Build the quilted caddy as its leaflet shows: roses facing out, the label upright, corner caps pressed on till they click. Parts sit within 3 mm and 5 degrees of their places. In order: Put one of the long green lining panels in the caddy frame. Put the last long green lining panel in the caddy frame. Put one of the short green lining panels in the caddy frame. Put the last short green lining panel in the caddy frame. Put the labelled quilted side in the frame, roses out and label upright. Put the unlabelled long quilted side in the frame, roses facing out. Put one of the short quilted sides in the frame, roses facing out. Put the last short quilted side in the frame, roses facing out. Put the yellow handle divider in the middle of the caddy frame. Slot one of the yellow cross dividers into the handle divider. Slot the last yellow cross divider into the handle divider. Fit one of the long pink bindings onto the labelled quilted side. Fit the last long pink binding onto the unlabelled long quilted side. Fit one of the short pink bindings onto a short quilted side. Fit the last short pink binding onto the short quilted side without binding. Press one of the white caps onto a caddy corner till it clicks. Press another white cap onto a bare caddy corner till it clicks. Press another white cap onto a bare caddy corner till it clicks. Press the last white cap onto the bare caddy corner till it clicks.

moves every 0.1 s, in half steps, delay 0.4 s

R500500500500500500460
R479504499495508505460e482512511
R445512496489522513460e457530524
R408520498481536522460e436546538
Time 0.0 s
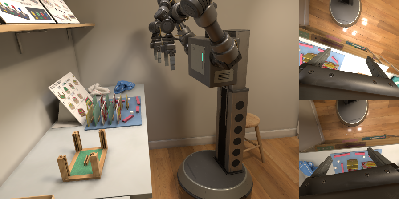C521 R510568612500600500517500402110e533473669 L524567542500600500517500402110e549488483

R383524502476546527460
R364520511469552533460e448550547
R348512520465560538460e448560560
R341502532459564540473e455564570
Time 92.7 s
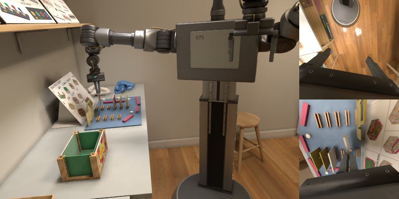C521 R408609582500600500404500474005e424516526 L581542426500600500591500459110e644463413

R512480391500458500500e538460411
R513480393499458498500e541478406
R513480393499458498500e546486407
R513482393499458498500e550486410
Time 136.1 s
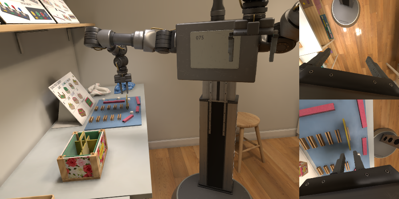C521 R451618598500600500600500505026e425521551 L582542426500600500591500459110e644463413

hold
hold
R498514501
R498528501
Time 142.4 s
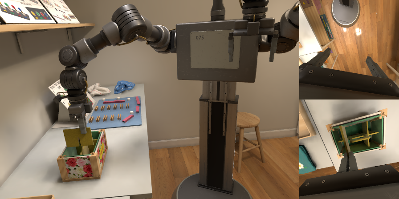C521 R428603437500600500496500600004e483505449 L582542426500600500591500459110e644463413

R498570501
R500556500
R500536500
R501522502
R501518502
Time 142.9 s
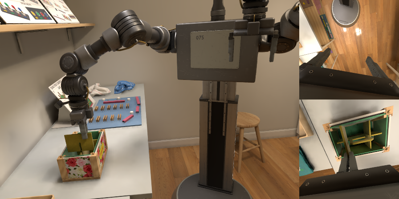C521 R428613437500600500495500600004e481513448 L582542426500600500591500459110e644463413

R500530500
R500544500
R500548500e497544497
R500538500e498538499
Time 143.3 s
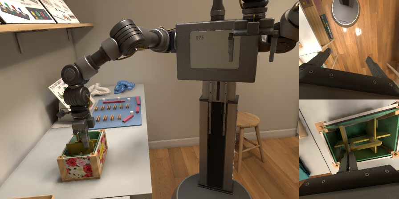C521 R428620438500600500495500600004e480518447 L582542426500600500591500459110e644463413

R500520500e501522498
hold
hold
hold
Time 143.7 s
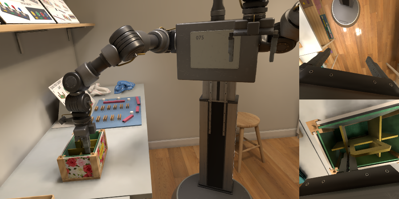C521 R428628438500600500495500600004e479525447 L581542426500600500591500459110e644463413

hold
R500500500500498500532
hold
hold
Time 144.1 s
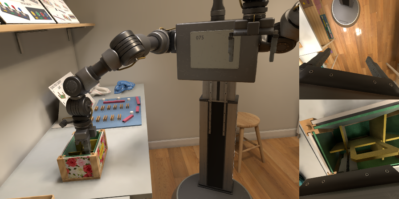C521 R428630438500600500495500600004e479526447 L582542426500600500591500459110e644463413

hold
hold
hold
R500488500
R500466500
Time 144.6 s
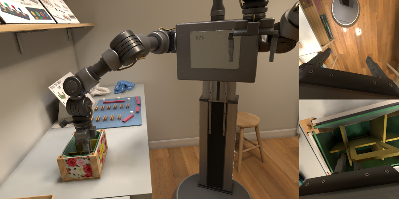C521 R428630437500600500495500600028e479526447 L582542426500600500591500459110e644463413

R501444502
R501432504
R499436521
R498452548
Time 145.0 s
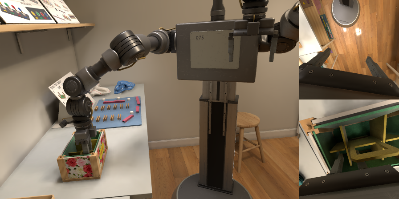C521 R428629437500600500494500600036e480524447 L581542426500600500591500459110e644463413

R496474580
R496494602499502498500
R495504619
R496510625
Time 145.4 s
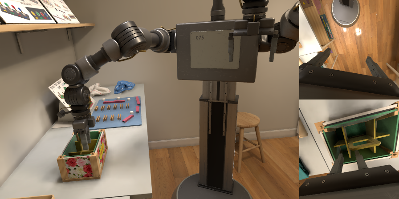C521 R428616440499600500494500600036e482515447 L582542426500600500591500459110e644463413

R496510623
R496510623e450508524
R496510623502502499500e444506530
R498512623
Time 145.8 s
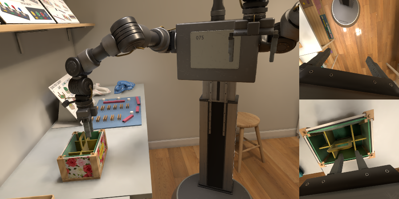C521 R428615457500600499495501600036e480514448 L582542426500600500591500459110e644463413

R496512623
R494510626
R496510625500502500500
R496510623
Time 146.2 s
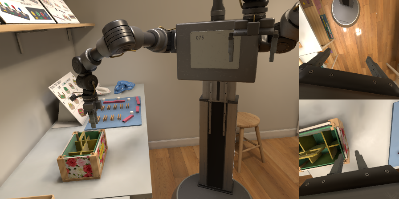C521 R427617484500600500496500600036e467517454 L582542426500600500591500459110e644463413

R498510623
R496508625
R496510623
R495510621502502499500
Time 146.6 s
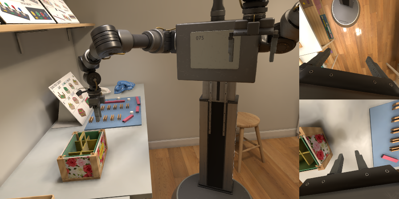C521 R426619508500600500497500600036e452521465 L582542426500600500591500459110e644463413

R496510623
R498508623500502500500
R496510625
R496510625
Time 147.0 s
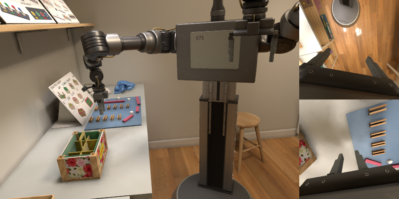C521 R425621532500600500497500600036e438525483 L582542426500600500591500459110e644463413

R495510621
R497508621501502502500
R495508621
R496508623
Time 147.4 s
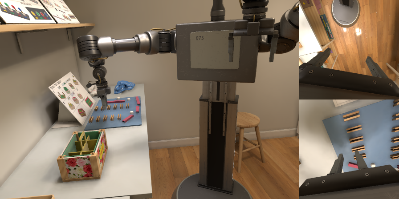C521 R424623556500600500498500600036e427529505 L582542426500600500591500459110e644463413

R496510623502502499500
R498510623
R497510621
R497510621
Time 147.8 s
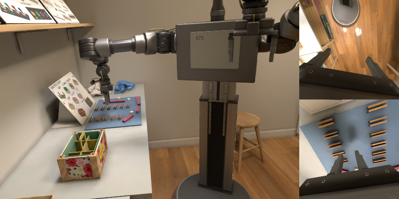C521 R424625577500600500499500600036e424531522 L581542426500600500591500459110e644463413

R496510623
R496510623
R497514615501502502500
R497522598
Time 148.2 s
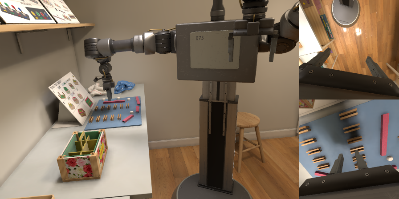C521 R423627601501600500500500600036e424533546 L581542426500600500591500459110e644463413

R496528571
R499530542
R498524517
hold
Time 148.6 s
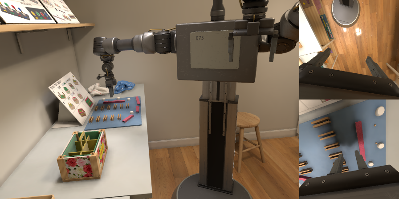C521 R422630627500600500500500600036e433534576 L581542426500600500591500459110e644463413

hold
hold
hold
R500514500
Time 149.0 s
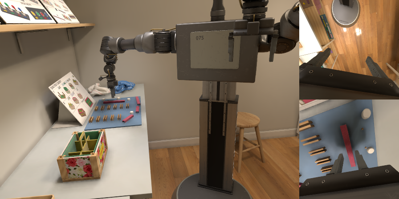C521 R422635635500600500500500600036e437535583 L582542426500600500591500459110e644463413

R500528500
R498540501
R498542501
R500536500
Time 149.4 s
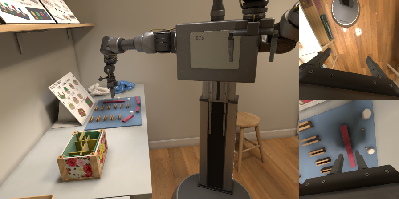C521 R422635635500600500500500600036e437536583 L582542426500600500591500459110e644463413

R499524498
R500512500
hold
hold
